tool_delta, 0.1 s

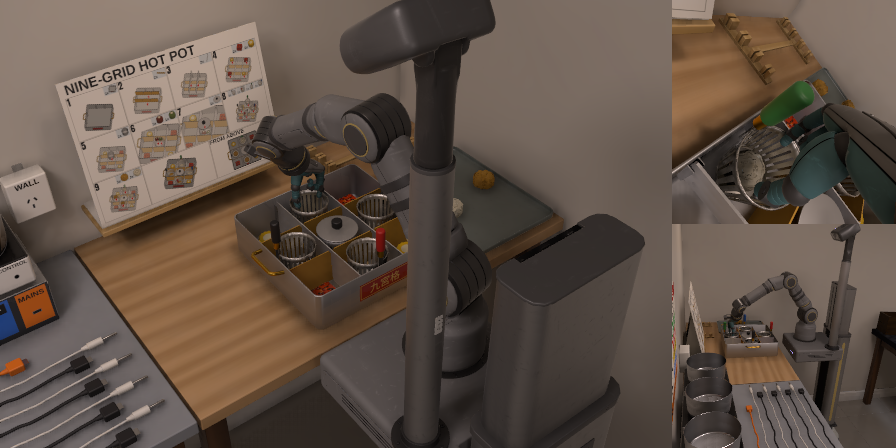R -91 1018 1365, -6 100 -7, 70 9 71, 31, tips 12 9 104, 13 70 105, 5 37 54. Base. Camera 1109, -2 62 78, 100 3 0

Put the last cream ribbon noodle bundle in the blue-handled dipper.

R500501488500500500501t500500500i500500500m500500500
